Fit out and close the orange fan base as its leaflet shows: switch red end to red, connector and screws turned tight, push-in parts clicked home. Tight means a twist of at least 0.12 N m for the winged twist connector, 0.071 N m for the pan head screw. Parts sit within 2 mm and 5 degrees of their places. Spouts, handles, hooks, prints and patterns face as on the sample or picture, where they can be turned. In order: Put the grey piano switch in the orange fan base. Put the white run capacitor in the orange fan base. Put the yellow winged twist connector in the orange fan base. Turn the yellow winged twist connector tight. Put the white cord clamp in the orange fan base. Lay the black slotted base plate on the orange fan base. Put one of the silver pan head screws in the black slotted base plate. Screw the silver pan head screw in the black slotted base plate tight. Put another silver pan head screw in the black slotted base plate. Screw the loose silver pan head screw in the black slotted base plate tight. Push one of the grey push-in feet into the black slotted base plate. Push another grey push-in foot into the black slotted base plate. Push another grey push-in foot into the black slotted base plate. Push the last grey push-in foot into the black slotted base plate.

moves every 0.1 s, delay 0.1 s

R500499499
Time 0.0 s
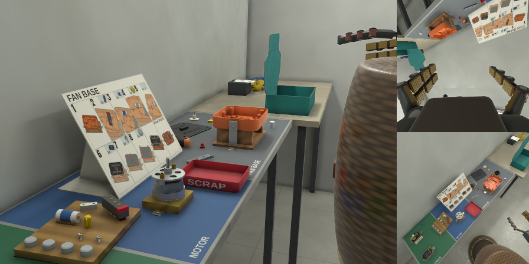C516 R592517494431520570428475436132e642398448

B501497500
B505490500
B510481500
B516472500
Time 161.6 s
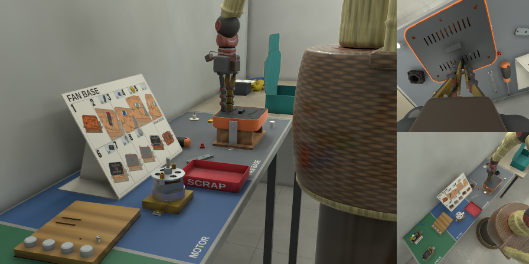C516 R524575598500600499429499429007e553415553

R501500498
hold
hold
R501500498500499499510
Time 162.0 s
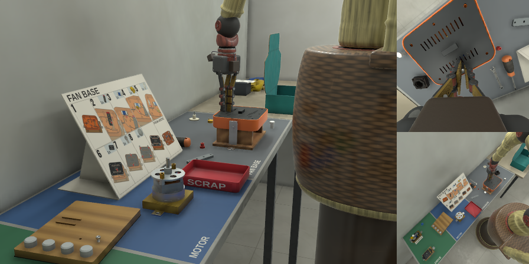C516 R524575598499600500426499433007e554415553

R501500498500499499508
hold
hold
hold
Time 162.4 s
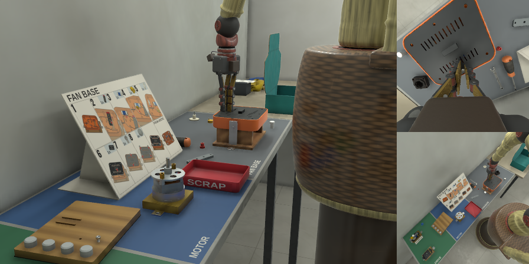C516 R524575598500600500426500433015e553415553

hold
R500499498500495500500
R501497499500488500500
R501496500500474500500
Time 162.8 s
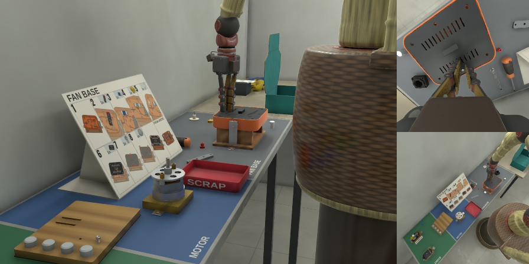C516 R524575598500600499431500427016e553415553

R501496501500459500500
R500497501500450500500
R500498501500447501500
R500498501500447501500
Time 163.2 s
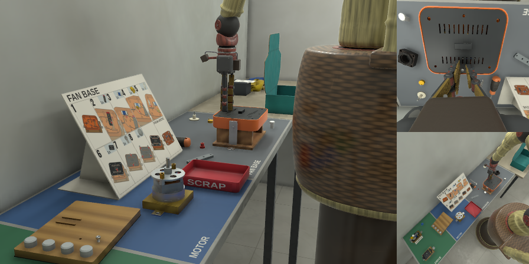C516 R524575598500600499491499400016e554415553

R501498501501446500500
R500498500501446500500
R499498500500446500500
R499498500500447500500
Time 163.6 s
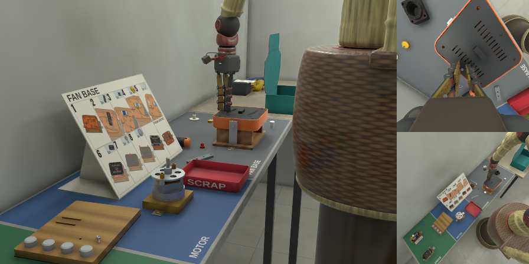C516 R524575599500600499564499423016e554415554

R499498500500447500500
R499498500501447500500
R498498500501446500500
R498498499500446500500
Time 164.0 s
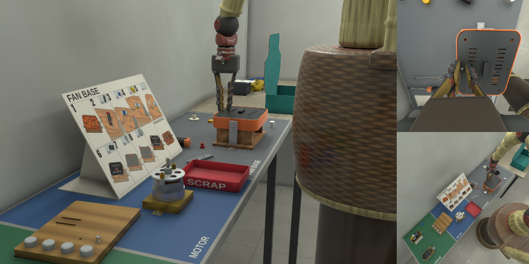C516 R523575600500600500600500491016e553416554

R498498498500447500500
R498498498500447500500
R499498498500446500500
R499498498500446500500
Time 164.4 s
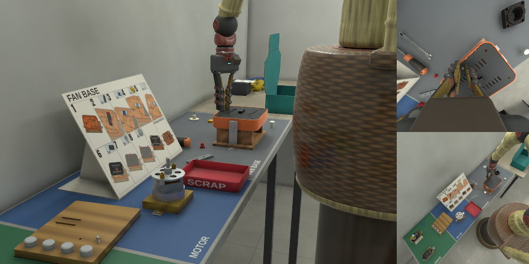C516 R522575599500600499577500564016e553416554

R499498497501447500500
R499498496501447500500
R500498496500447500500
R501499497500446500500
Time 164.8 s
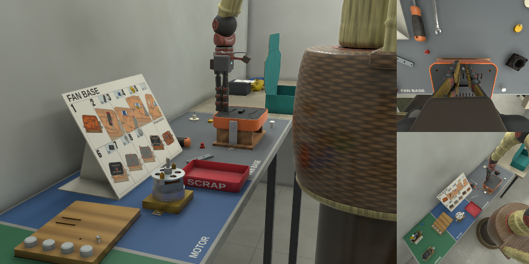C516 R522575598500600499510501599016e552415553

R501499497500446500500
R501498497500447500500
R501498497500447500500
R502498497500446501500
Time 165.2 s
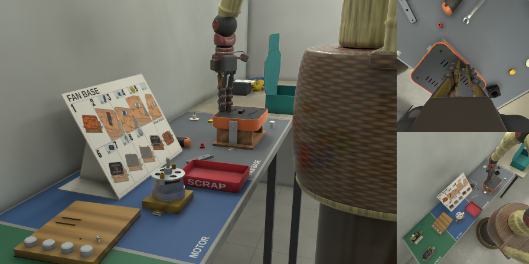C516 R522575598501600499437501578016e552415553

R502498497501446501500
R503498498501447500500
R503499497500447499500
R502499498500454500500
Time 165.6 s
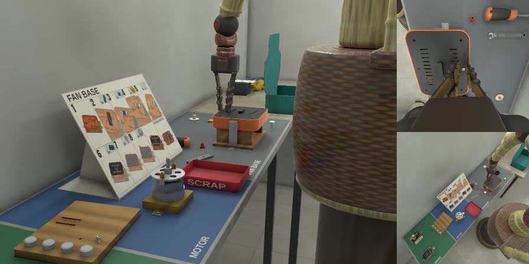C516 R523575597500600499401500511016e553415553

R501500499500467500500
R501501498500481500500
R500500498500492500500
R500500497500498500500
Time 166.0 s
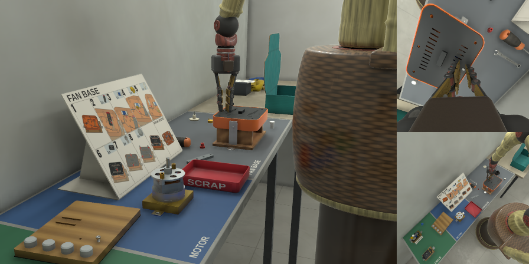C516 R523575598500600499402500478015e553415553

hold
hold
R501500498500500500485
hold
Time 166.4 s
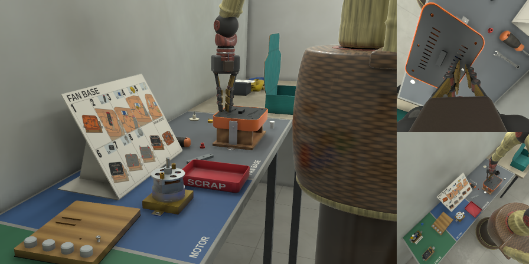C516 R523575598500600500403500477015e553415553

hold
hold
hold
hold
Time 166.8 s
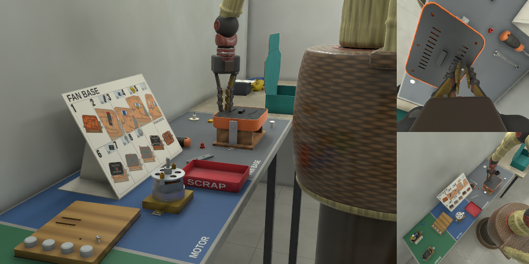C516 R523575598500600499403500477009e553416553

hold
hold
hold
hold
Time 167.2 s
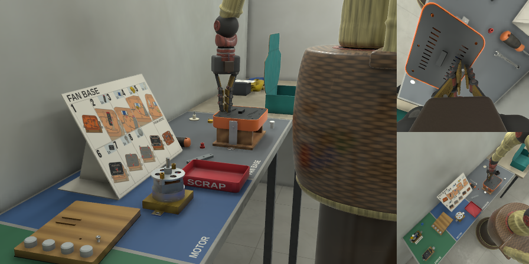C516 R523575598500600499403500477008e553416553

R500499498500506500500
R500499498500515500500
R499499498500525500500
R499499498500534500500
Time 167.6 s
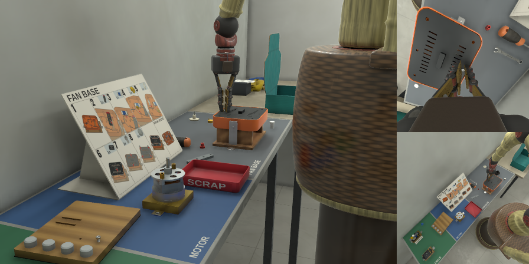C516 R523576598500600500400500498008e553416553

R499499498500538500500
R499499499500540500500
R499499499500540501500
R499499499500540501500
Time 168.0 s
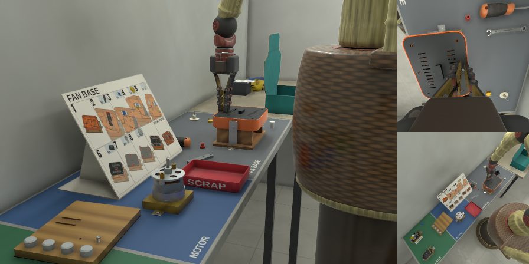C516 R522576598500600500415500552008e553416553

R500499500499540500500
R500499500499540499500
R500499500500541499500
R500499500500541499500
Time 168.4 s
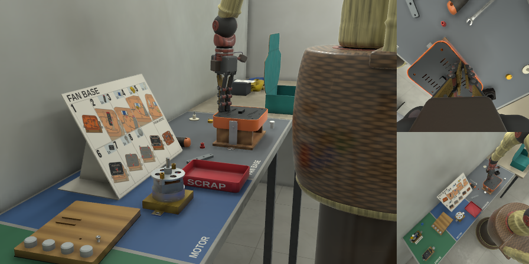C516 R521575598500600500458500591008e552416553

R501499500500540500500
R501499500500540500500
R502499500500540500500
R502499500499540500500
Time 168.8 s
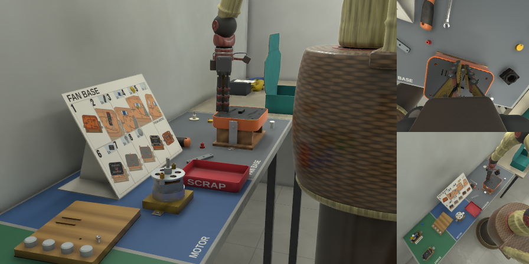C516 R521575599500600500515500599007e552416553

R502499500499541500500
R503499500500541499500
R503499499500540499500
R503499499499540500500
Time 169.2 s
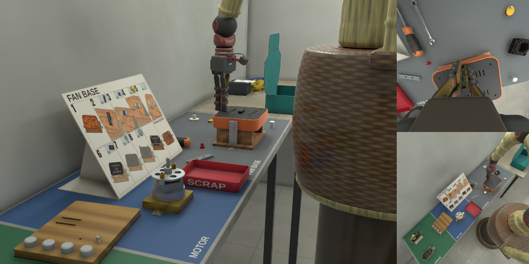C516 R522575600500600500568500574007e553416554

R503499499499540500500
R503499498499540499500
R503499498500536499500
R503499498500530499500
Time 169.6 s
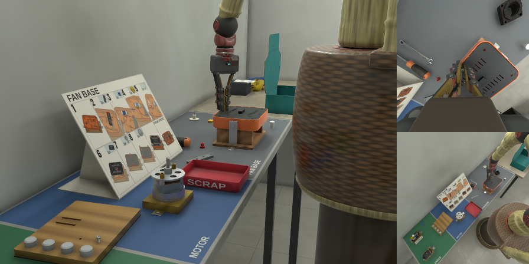C516 R522575600500600500597500526007e553416554

R503499498500520500500
R502499498500510500500
hold
hold
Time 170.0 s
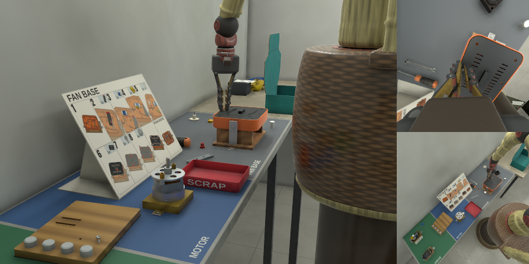C516 R523575600499600500600501506007e553416554

R501499497499499499510
R501499497499499499508
hold
hold
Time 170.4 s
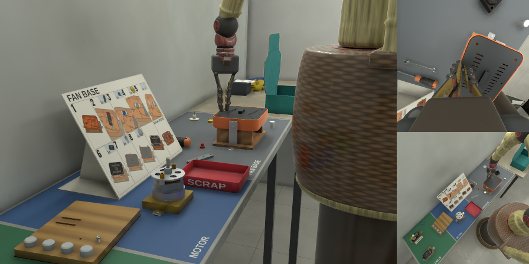C516 R523575600500600500600500506009e553416554

hold
R500500499500499500500
R500500499500498500500
R500498499500491500500
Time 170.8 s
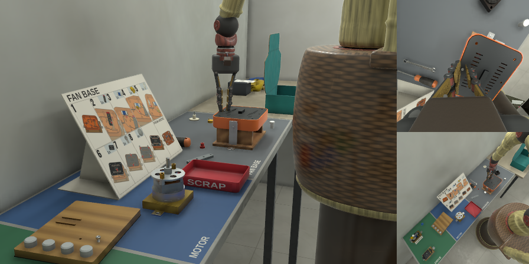C516 R523575600500600499600500507015e553416554

R499497499500481500500
R499497499500467500500
R498497498501455500500
R498497498501450500500
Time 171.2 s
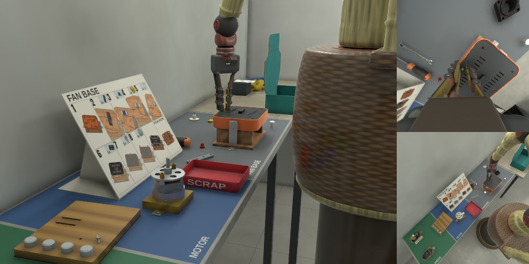C516 R523575600500600499587500549016e553416554

R499497498500449500500
R499497498500449500500
R499498498501449500500
R500498497501448500500
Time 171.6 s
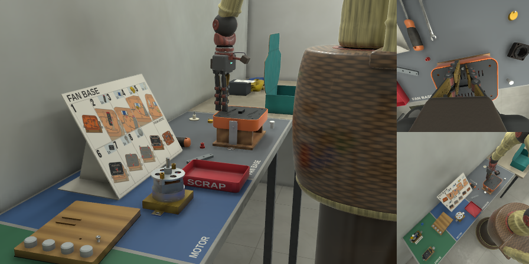C516 R522575599500600499531501595016e553416553

R500498496500448500500
R501498497500449500500
R501498497500449500500
R501498497501449500500
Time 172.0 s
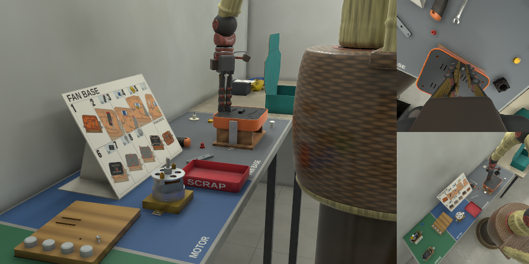C516 R522575599500600499458501591016e553416553

R501498497501449500500
R502499497500449500500
R503499497500449500500
R503499498500449500500
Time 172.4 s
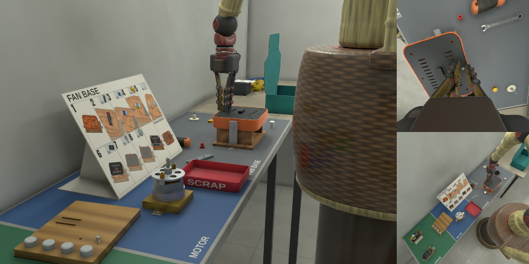C516 R523575598500600499407500538016e553415553

R502498498500451500500
R502500496500461500500
R501501495500474500500
R500500496500487500500
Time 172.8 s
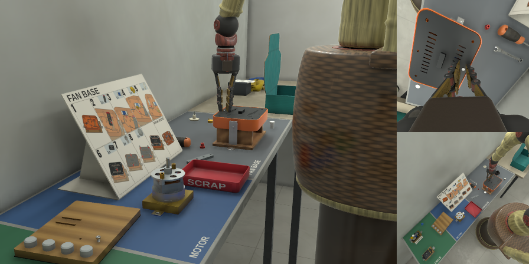C516 R523575597500600499402500482016e553415553

hold
hold
R501500498500500500500
hold
R501500498500500500485
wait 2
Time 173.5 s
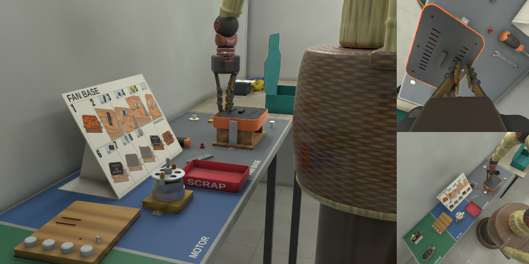C516 R523575597500600499403500478015e553415553

hold
hold
hold
hold
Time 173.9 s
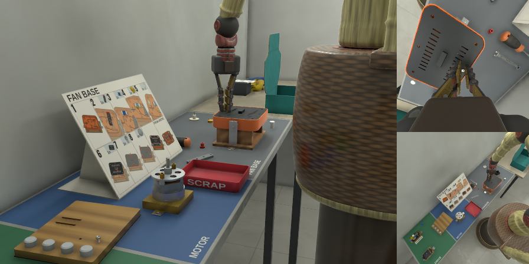C516 R523575597500600499402500478008e553415553

hold
hold
hold
R500498498500502500500
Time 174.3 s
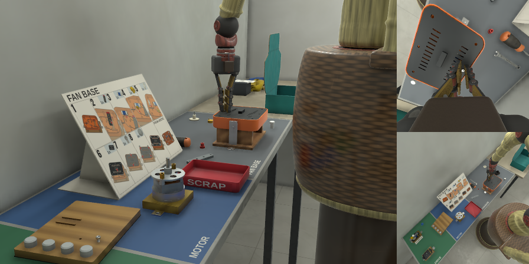C516 R523576597500600499402500478007e553416553

R500498498500509500500
R499498498500517500500
R499498499500526500500
R498498499500532500500
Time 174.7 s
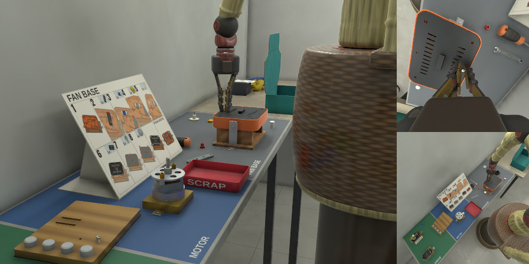C516 R523576597501600499400501501007e553416553

R498498499500535500500
R498498499500535501500
R499498500500535501500
R499498500500535500500
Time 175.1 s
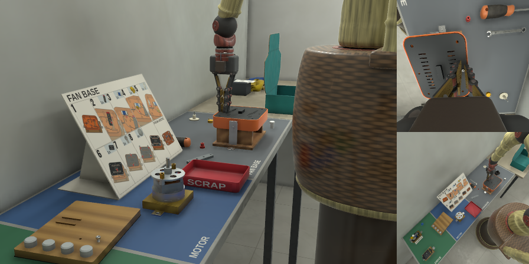C516 R522576597500600499410500544007e552416553

R499498500500535499500
R499498500500535499500
R499498501500535500500
R500499501500536500500
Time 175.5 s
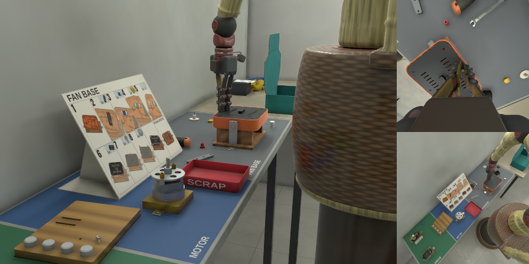C516 R521575598500600499449501586008e552416553

R500499501500536500500
R501499501500535499500
R501499501500535499500
R501499501500535500500
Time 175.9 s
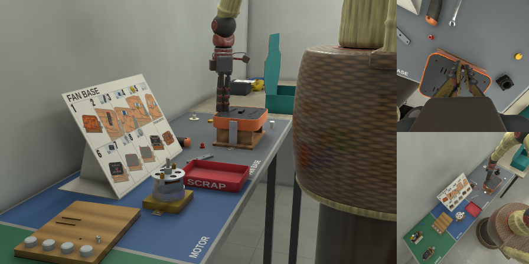C516 R521575599500600499498501600008e552416553

R502499501500535500500
R502499500500535500500
R502499500500536499500
R503499500500536499500
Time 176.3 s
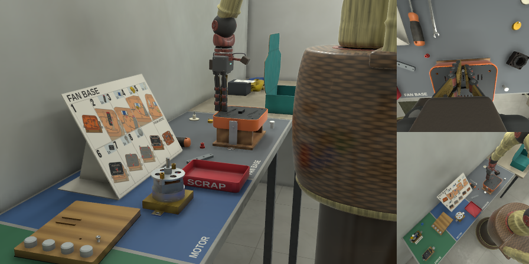C516 R521575600500600500548501588008e552416554

R503499500500535500500
R503499500499535500500
R503499499499535500500
R503499499500535499500
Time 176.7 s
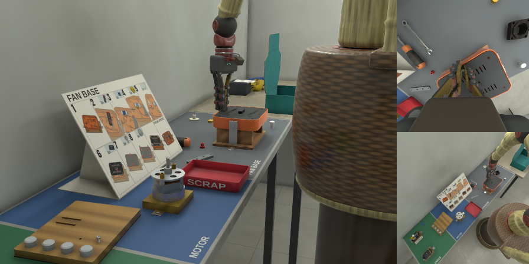C516 R522575601499600499585501553008e553417554

R503499498500535499500
R503499498500535499500
R504499498500535500500
R504499498500535500500
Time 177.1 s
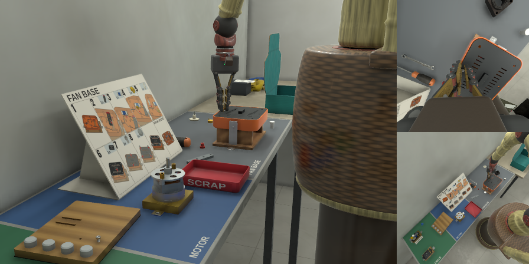C516 R523575601500600500600500504008e553416554

R503499497499535500500
R503499497499535500500
R503499497499535499500
R503499497500536499500
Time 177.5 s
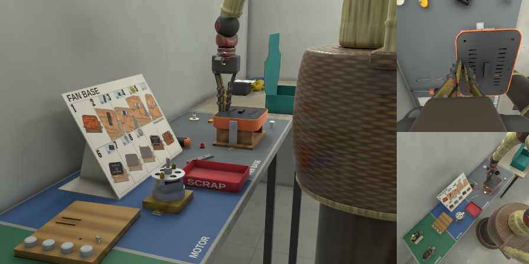C516 R524575601500600499589500455008e554416554

R503499496500536500500
R502499496500535500500
R502499496499535499500
R501499495499535499500
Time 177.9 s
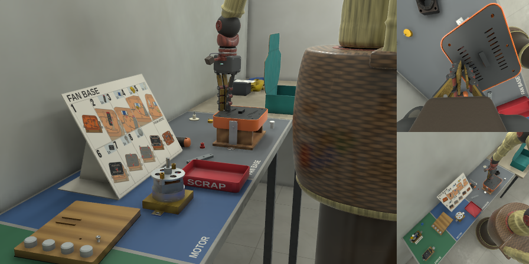C516 R525575600500600500555500417007e554416554

R501499495500536500500
R500499494500536500500
R499499495499535500500
R498499495499534500500
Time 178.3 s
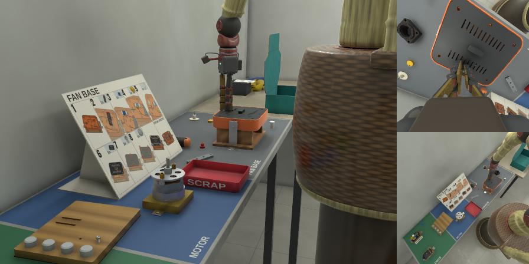C516 R525575599501600500506500400006e554416554

R497499495499529501500
R497499496500523501500
R497499497500513501500
hold
